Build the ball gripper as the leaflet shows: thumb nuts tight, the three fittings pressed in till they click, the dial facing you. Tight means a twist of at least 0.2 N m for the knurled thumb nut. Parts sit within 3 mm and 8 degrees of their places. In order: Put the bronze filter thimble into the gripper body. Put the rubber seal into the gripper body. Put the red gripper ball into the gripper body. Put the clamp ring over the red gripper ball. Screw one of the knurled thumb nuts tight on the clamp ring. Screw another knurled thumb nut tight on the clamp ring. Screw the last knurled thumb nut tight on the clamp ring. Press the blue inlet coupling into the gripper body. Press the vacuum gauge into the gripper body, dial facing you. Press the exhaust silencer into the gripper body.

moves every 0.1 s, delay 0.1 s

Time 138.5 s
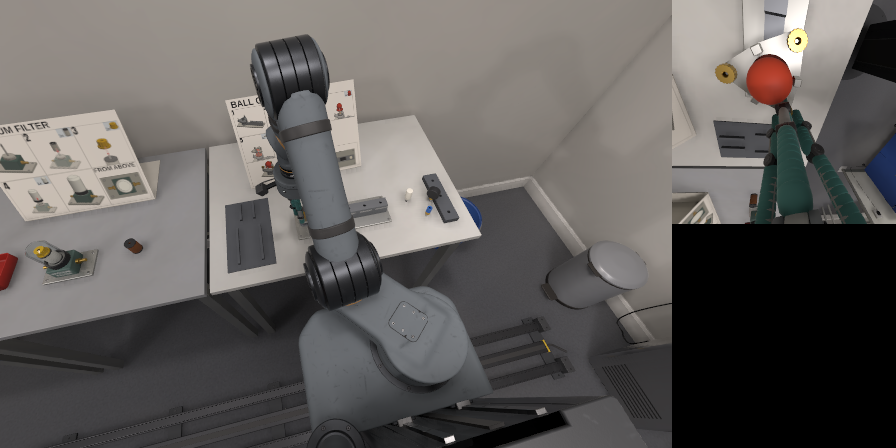C559 R471687366500600500570500429023e482563338

R500500500500559500500
R500500500500559500500
R500500500500558500500
R500500500500554500500
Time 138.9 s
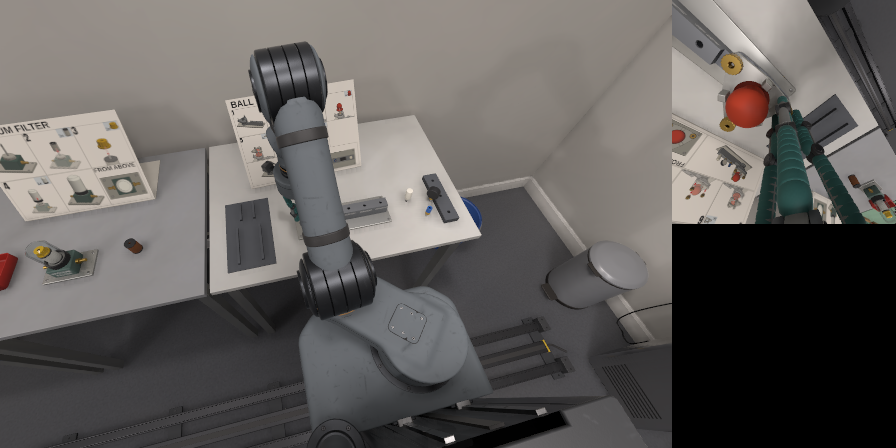C559 R471687366500600500500500400023e482564336

R500500500500535500500
hold
hold
hold
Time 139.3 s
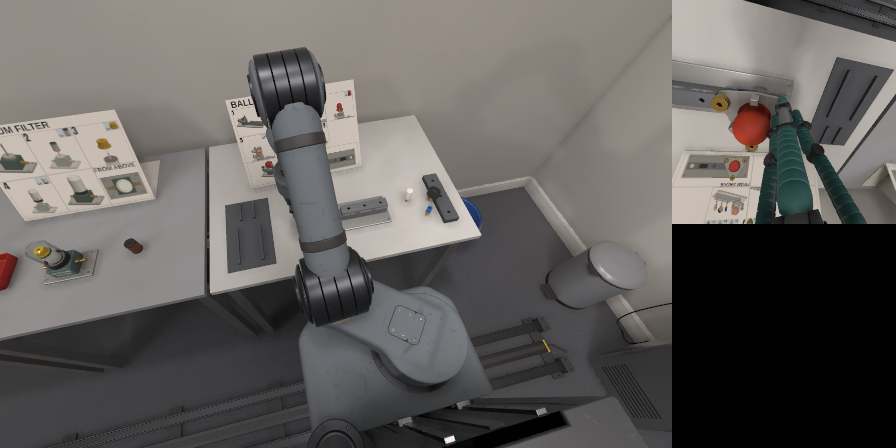C559 R471687366500600500459500409023e481564336

R500500500500500500510
R500500500500500500507
hold
hold
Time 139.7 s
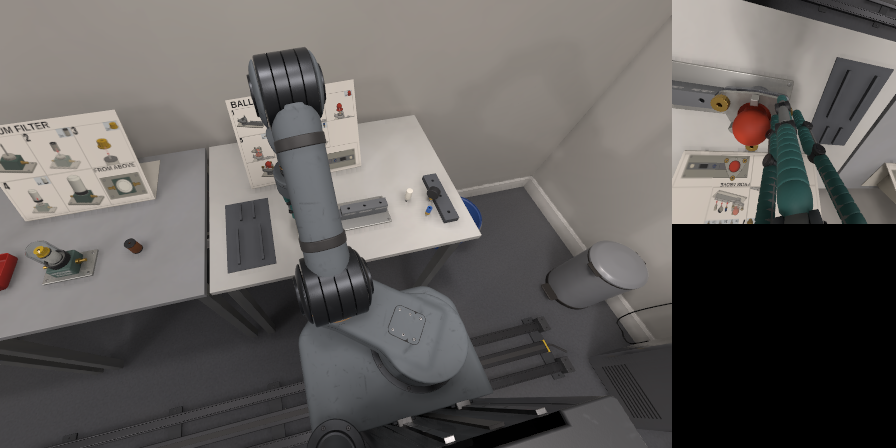C559 R471687366500600500459500409030e481564336

R500498500500487500500
R500495500500464500500
R499494500500448500500
R499494499500443500500
